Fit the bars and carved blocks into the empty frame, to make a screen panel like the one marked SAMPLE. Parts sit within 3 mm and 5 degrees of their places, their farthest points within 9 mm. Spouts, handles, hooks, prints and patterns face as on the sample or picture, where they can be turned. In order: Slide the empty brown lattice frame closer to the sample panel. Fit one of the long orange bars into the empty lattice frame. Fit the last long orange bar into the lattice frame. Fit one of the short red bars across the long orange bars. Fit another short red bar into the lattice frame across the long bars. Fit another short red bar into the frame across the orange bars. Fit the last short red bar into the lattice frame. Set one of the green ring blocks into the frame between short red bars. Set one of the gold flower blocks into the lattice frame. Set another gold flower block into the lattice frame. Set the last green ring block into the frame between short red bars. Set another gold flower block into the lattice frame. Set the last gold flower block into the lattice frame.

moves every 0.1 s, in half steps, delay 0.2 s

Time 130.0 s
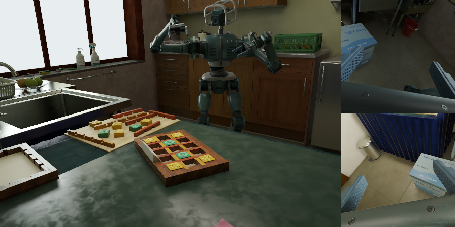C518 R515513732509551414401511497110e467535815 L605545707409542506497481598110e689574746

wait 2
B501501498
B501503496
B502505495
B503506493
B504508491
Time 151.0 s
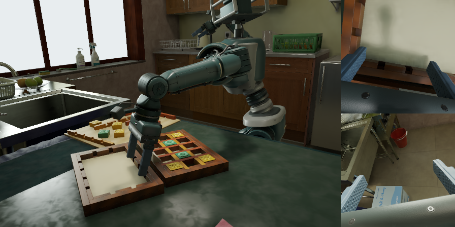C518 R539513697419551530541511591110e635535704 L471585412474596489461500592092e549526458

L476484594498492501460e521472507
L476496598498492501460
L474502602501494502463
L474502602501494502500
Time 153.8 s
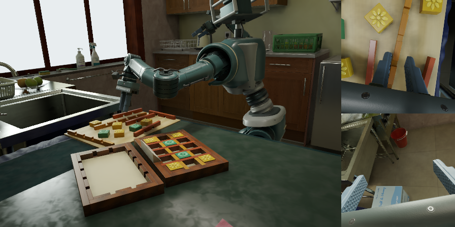C518 R539513697419551530541511591110e635535704 L444585532476595479435500576024e493547478

L490536489
L495536494
L496534497
L500528500
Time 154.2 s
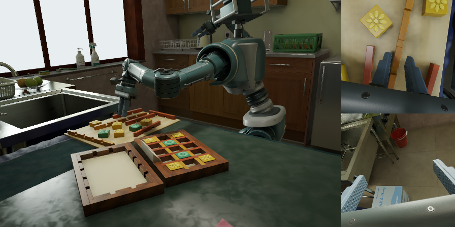C518 R539513697419551530541511591110e635535704 L442592530476595479435500576024e494547477

L501514502
L500504500
hold
L500500500500500500476
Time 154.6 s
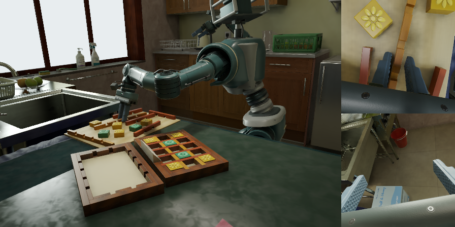C518 R539513697419551530541511591110e635535704 L442596530476595479435500576024e494547477

hold
hold
hold
hold
hold
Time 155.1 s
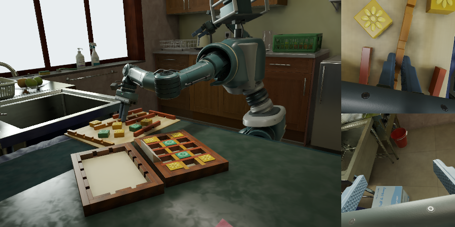C518 R539513697419551530541511591110e635535704 L442596530476595479435500576011e494547477

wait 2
L500482500
L501462497
L504442485500496500500
L507434468500490500500
L512452437500478500500
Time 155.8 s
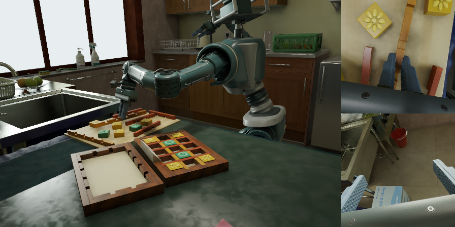C518 R539513697419551530541511591110e635535704 L442592530476595479435500576011e494547477

L515480406500468500500
L517496392502464499500
L518498391502464499500e572430465
L518498391500464500500
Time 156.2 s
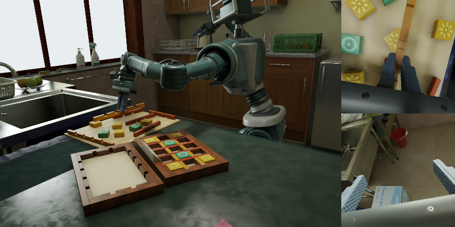C518 R539513697419551530540511591110e635535704 L444583516479595476424500565011e502537471

L519500393500464500500
L519502393500464500500
L518500391500464500500
L518498391500464500500
